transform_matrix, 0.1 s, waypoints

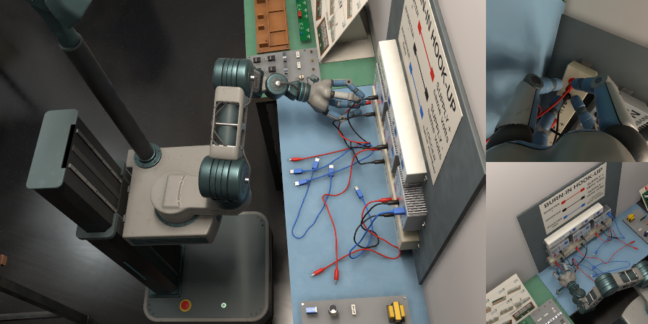R 598 310 92, 94 -10 -32, 25 -41 88, 28, tips 0 -24 158, 25 0 158, 0 23 157, -25 0 158. Base. Camera 469 -579 1377, -15 48 -87, 99 3 -16
matrix: 0.218 0.250 0.943 0.598 0.905 -0.412 -0.100 0.310 0.364 0.876 -0.316 0.092; gripper: 0.028; thumb: 0.000 -0.024 0.158; index: 0.025 0.000 0.158; middle: 0.000 0.023 0.157; ring: -0.025 0.000 0.158
base: 0.000 0.000 0.000

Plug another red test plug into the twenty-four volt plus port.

matrix: 0.100 0.161 0.982 0.594 0.920 -0.391 -0.029 0.310 0.379 0.906 -0.187 0.087; gripper: 0.029; index: 0.023 0.000 0.158; middle: 0.000 0.024 0.158; ring: -0.024 0.000 0.158
base: 0.000 0.000 0.001
